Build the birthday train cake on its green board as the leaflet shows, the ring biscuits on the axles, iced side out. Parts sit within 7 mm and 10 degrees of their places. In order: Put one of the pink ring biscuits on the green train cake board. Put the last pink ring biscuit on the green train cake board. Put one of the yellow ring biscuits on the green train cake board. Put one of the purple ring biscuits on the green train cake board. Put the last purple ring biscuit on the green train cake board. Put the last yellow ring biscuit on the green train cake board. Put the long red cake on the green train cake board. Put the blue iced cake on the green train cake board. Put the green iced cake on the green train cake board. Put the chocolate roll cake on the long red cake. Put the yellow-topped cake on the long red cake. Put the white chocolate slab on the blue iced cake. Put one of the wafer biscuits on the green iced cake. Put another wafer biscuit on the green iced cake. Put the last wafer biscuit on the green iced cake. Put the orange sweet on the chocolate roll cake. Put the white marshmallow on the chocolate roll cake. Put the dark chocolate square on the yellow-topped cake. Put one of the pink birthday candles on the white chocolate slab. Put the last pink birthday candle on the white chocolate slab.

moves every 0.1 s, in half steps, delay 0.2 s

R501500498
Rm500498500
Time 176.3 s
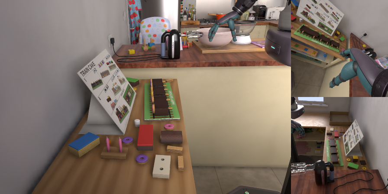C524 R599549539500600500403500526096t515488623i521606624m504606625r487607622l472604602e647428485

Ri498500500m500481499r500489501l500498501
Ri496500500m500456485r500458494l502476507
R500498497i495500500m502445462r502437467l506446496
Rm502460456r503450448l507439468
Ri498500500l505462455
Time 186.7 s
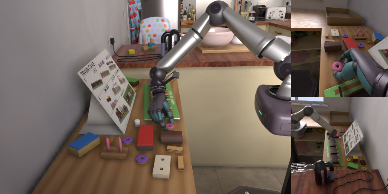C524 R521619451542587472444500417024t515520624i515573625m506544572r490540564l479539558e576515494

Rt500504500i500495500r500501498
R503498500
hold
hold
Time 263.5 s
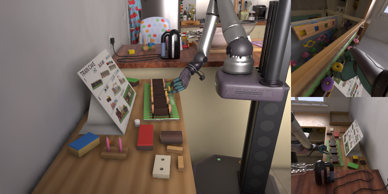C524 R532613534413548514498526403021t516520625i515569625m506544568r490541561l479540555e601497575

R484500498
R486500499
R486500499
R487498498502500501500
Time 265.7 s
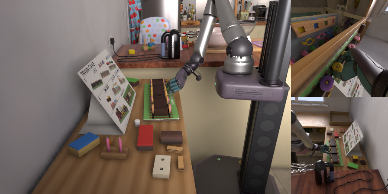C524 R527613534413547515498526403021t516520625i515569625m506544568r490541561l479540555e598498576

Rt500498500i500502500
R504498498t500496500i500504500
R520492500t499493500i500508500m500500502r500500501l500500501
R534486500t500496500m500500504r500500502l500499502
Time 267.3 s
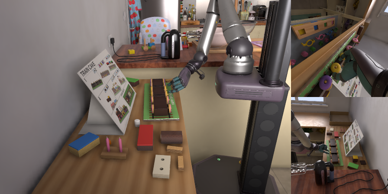C524 R532611534413547515498526403030t515515625i515578625m506543574r490540566l478540559e601495573

R504490498506486505500
R506482495515472510500
R505476489521462512500
R504474484522458514500
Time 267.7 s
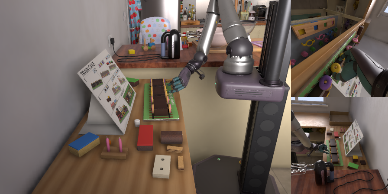C524 R532611534413547513499527404030t515515625i515578625m506543574r490540566l478540559e601495573

R501474481522458514500
R499474477522456514500
R498476476523456512500
R494476474523456512500
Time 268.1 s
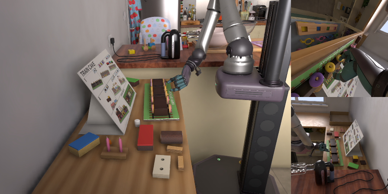C524 R532607531408539498518539410030t515515625i515578625m506543574r490540566l478540559e601490567

R491476471522458514500
R489476467522458514500
R487478466522458514500
R486478465522456514500
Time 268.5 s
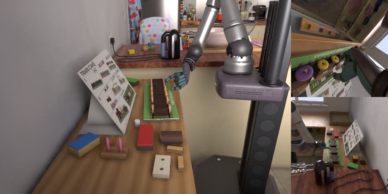C524 R531603526408534480536552423030t515515625i515578625m506543574r490540566l478540559e599485560

R486480465522456514500
R484480464522456514500
R482482463523458512500
R481482464523458512500
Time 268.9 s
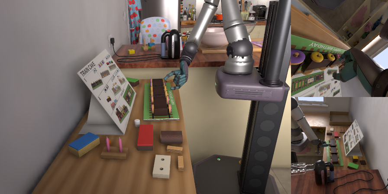C524 R529599520413531462549564441030t515515625i515578625m506543574r490540566l478540559e596482554

R480484463522458514500
R480484463522458514500
R481486462524458515500
R479486460524458515500
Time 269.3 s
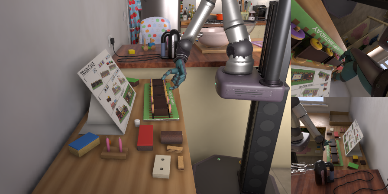C524 R526596514422532446556574463030t515515625i515578625m506543574r490540566l478540559e594480548

R480486459524458515500
R478486459523458516500
R479488458523458516500
R479490458523458516500
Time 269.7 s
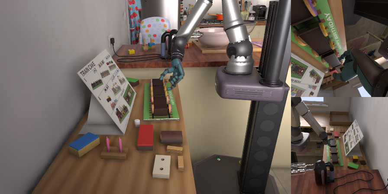C524 R523594507434534433556582488030t515515625i515578625m506543574r490540566l478540559e591478543

R480492456524458515500e482500480
R479492458524458515500
R480492456524458515500
R480494456523458516500
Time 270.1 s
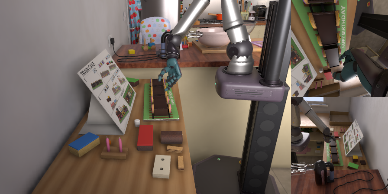C524 R519593499449539423548587512030t515515625i515578625m506543574r490540566l478540559e588478539

R481496454523458516500
R481496454523458516500
R481498454523458516500
R483498456522458518500
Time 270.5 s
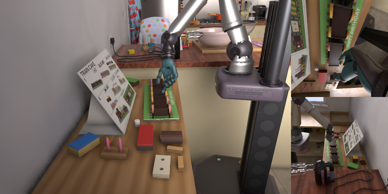C524 R516592492465546419535587534030t515515625i515578625m506543574r490540566l478540559e585478535

R484500454522458518500
R484500454522458518500
R483500451522458518500
R483502451522460518500
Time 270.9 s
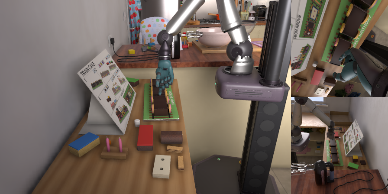C524 R513592484480554418516584551030t515515625i515578625m506543574r490540566l478540559e581478531

R483502451522460518500
R483504451522460518500
R485504450522458518500
R486504451522458518500
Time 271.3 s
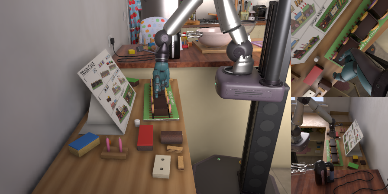C524 R511593476493563422495577563030t515515625i515578625m506543574r490540566l478540559e577479525

R486504451522458518500
R488506452522458518500
R486508451522458518500
R486508451522458518500
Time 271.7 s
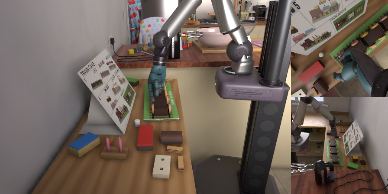C524 R508595468505572431471567568030t515515625i515578625m506543574r490540566l478540559e573480519

R487510449522458518500e475512463
R489510450522460518500
R489510450520460520500
R489512450520460520500
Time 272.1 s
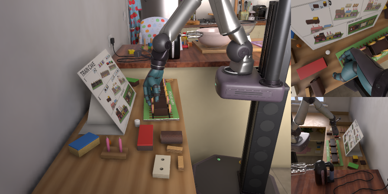C524 R506596461512580441451557567030t515515625i515578625m506543574r490540566l478540559e569482513

R489512447520458520500
R490512449522458518500
R490512449523460519500
R490512449522460521500
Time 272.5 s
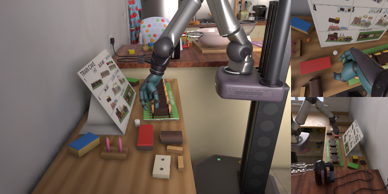C524 R503599452516589457429541557030t515515625i515578625m506543574r490540566l478540559e566484506

R492514450522460521500
R492514450522460521500
R493516451523460519500
R492516450522460521500
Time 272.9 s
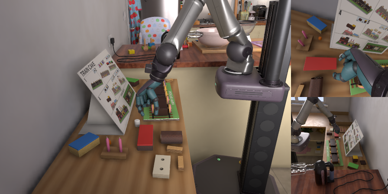C524 R501602444515595472413526543030t515515625i515578625m506543574r490540566l478540559e564486497

R493516451522458521500e491522454
R495516452520460520500
R496514458520464517500
R497514463517468514500
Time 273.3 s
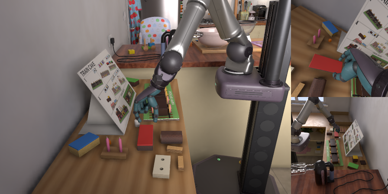C524 R499605436509599488403511524030t515515625i515578625m506543574r490540566l478540559e562490489

R499508477512478511500
hold
hold
hold
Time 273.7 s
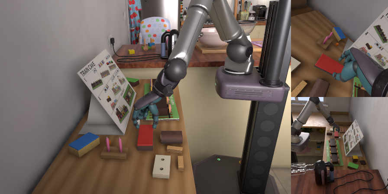C524 R498607431502600499400502507030t515515625i515578625m506543574r490540566l478540559e562493483

R502498501
hold
hold
hold
R502498504
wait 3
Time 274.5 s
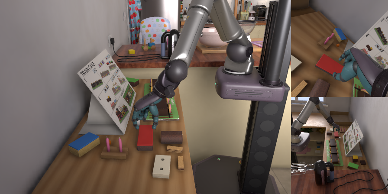C524 R498607430500600500400500504030t515515625i515578625m506543574r490540566l478540559e562493483

hold
Rt500499500i500502501m500500501
Rt500493501i502509502m499501512
Rt500484501i505517501m498514534
Rt500477499i507522499m499537546
Rt500480497i506516498m501557536
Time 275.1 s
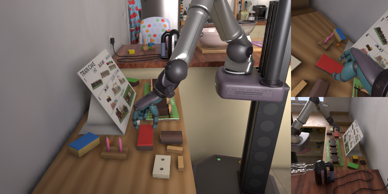C524 R498607430500600500400500504034t515513625i515582627m506543578r490540566l478540559e562493483

Ri504510498m502548516
Ri502504499m502528502
hold
hold
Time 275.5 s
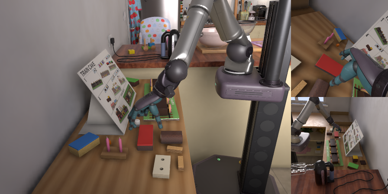C524 R498607430500600500400500504096t515490623i523604625m506596626r490540566l478540559e562493483

hold
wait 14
Rt500516502i500489501m500489500
R502500501t500517502i500488501m500488500
R501510498t500515501i500488500m500488500
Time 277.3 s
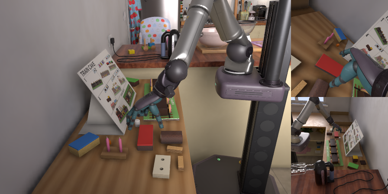C524 R498607430500600500400500504096t515488623i524605625m507605625r490540566l478540559e562493483

R501520498499500502500t500504500i500496500m500495500
R501532498t500503500i500496500m500495500
R502538501i500501500m500499500
R502540501t500509500i500497500m500497500r500500499
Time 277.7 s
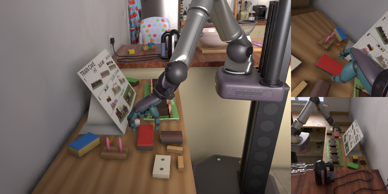C524 R497610430500600500400500504072t515505625i524591626m507592625r490540566l478540559e561493482

R502538501t500500499i500497500m500497500r500499500
R503526500t500508499i500495500m500494499r500500499l501500499
Rt500496500i500499500m500498500r500500501l501500501
R503502502
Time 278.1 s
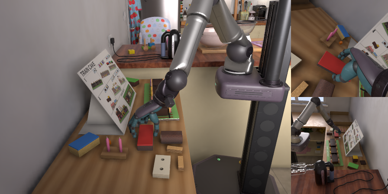C524 R497616430500600500400500504064t515509624i523588626m507588625r490540566l478540559e560497478

hold
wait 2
Rt500504500i500496500m500495500
hold
Rt500504500i500496500m500495500
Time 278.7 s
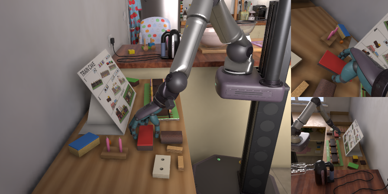C524 R498617430500600500400500504066t515506625i524588626m507587625r490540567l479540560e559497477

Rt500504500i500496500m500495500
Rt500504500i500495500m500495500
Rt500504500i500495500m500495500
Rt500499500i500495500m500501500
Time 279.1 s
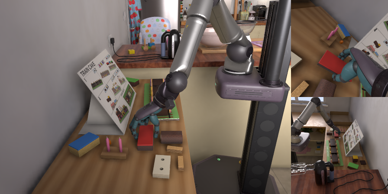C524 R498617430500600500400500504056t515511625i523583626m507581625r490540567l479540560e559497477

Rt500502500i500499500m500499500r500500499
Rt500505499m500498499r500500497l500500498
hold
Rt500505500i500498500m500497500r500500497l500500497
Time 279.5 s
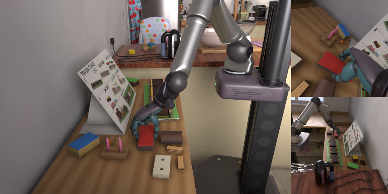C524 R498617430500600500400500504053t515511625i524579626m507579626r490540566l479540560e559497477

Ri500497500m500496500r500500497
R499482504l500500498
R496454512498500503500r500501498l500500498
R498426530495498504500
R510408559494494505500
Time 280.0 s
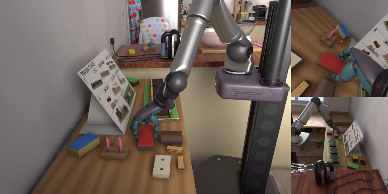C524 R498617430500600500400500504051t515512625i524578626m507578626r490540562l479540556e559497478

R521410587497492505500
R529424610498492503500
R535442623499494502500t500506499i500498499m500497499
R539456631499494502500
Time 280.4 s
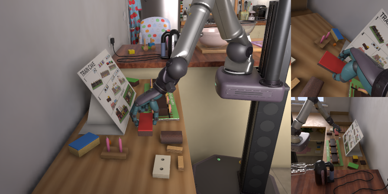C524 R498604437497600497400497501050t515513625i524578626m507577626r490541561l479540555e566488487

R542468634
R542478636499496502500
R543490632500498500500
R542502626501500498500
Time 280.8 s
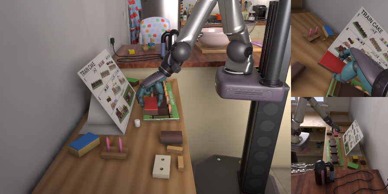C524 R504596458496600496400496498049t515514624i524578625m507577625r490541561l479540555e579478499

R540514612503502495500
R536528594505504494500
R527538571505504494500
R518542547505506494500
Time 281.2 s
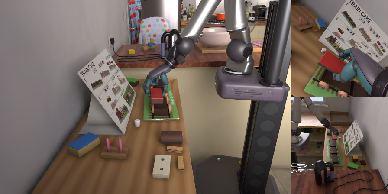C524 R510595477496600496400496497048t515514624i524577625m507577625r490541561l479540555e588474506

R510536527
hold
R504510505503502500500
hold
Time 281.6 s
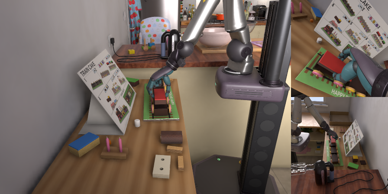C524 R514602488500600499400500500048t515515624i524577625m507577625r490541561l479540555e585475508

hold
R502498501500500500500
hold
hold
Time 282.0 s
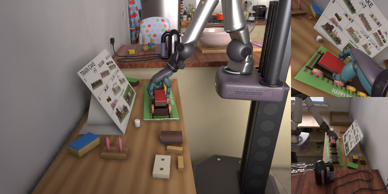C524 R515603489500600500400500501048t515515624i524577625m507577625r490541561l479540555e584475508

R503502502503498500500
R503508502506496499500
R502512501
R502512501
R502512501
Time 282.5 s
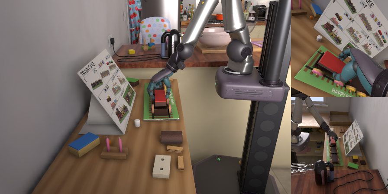C524 R515603489501600501400501500048t515515624i524577625m507577625r490541561l479540555e583475508

R502512501
hold
R502504501
hold
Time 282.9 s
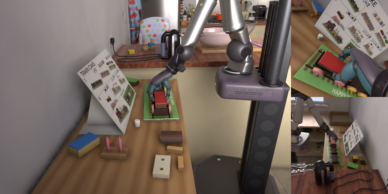C524 R515606489501600503400501499048t515515624i524577625m507577625r490541561l479540555e580476508

hold
hold
hold
hold
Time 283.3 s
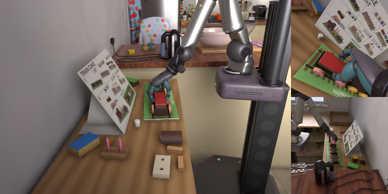C524 R514607489501600503400501499047t515515624i524577625m507577625r490541561l479540555e579477508

hold
hold
hold
hold
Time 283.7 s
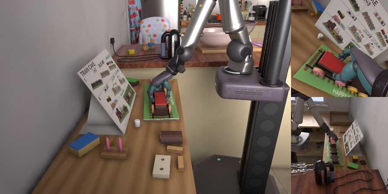C524 R515607489501600503400501499047t515515624i524577625m507577625r490541561l479540555e579477508

hold
hold
hold
Rt500502500m500499500
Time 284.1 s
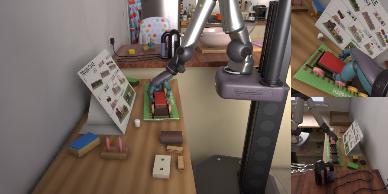C524 R515607489501600503400501499047t515515624i524577625m507577625r490541561l479540555e579477508

Rt500499500i500499500m500499500
Rt500498500i500502500m500502500
Rt500496500i500505500m500505500
Rt500492500i500509500m500510500r500500501l500500501
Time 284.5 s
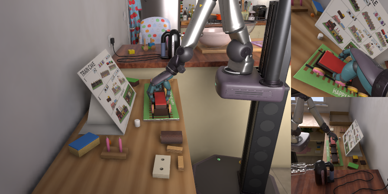C524 R515607489501600503400501499048t515514624i524577625m507577625r490541561l479540555e579477508

Rt500494500r500500502l500500502
Rt500497500r500499503l500499503
Rr500499503
R503492502t500494500i500507500m500507500r500500502l500500502
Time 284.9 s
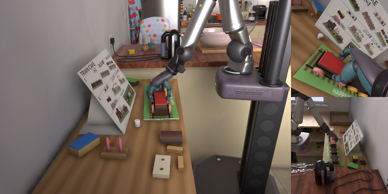C524 R515607489501600503400501499061t515508624i524584625m507584625r490541561l478540556e579477508

R503472502r500500502
R499450494499502502500
R487440473495506506500l501500501
R471442447493510510500
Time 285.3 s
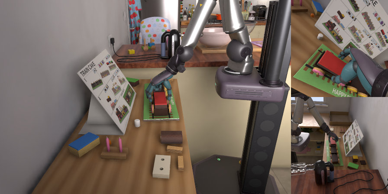C524 R515606489501600503400501499071t515504624i524590625m507590625r490540565l478539559e581476508

R457454420490514510500
R446466400490516510500
R443476388490518507500
R441484384490518507500
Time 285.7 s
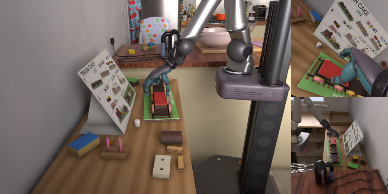C524 R510596482496600500400496504077t515501624i524593625m507593625r490540566l479539560e587474505

R439488382491518506500
R439490382491516506500
R439490382492516504500
R439490382492516504500
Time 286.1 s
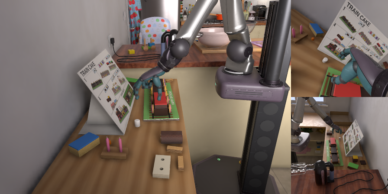C524 R500593463492600495401493514077t515501624i524593625m507593625r490540566l479539560e580478499

R439490382492516504500
R438490387492516504500
R435492395492516501500
R434496403492518501500
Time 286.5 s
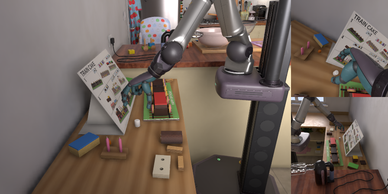C524 R489592443489599492403492524077t515501624i524593625m507593625r490540566l479539560e570485490

R429500414492518501500
R424504428492518501500
R420510440492516501500e442578461
R419516452492516501500
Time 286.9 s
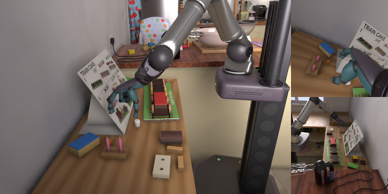C524 R477591426488599489406492534077t515501624i524593625m507593625r490540566l479539560e561494480

R418522463492516501500
R417526472492516501500
R417534482490516500500
R419542496490516500500
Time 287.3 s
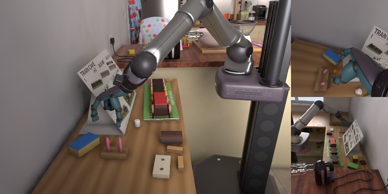C524 R463594417487598486410494543077t515501624i524593625m507593625r490540566l479539560e551507474

R422550516490518500500
R430552529491518499500
R447546533491516499500
R465534532494512498500
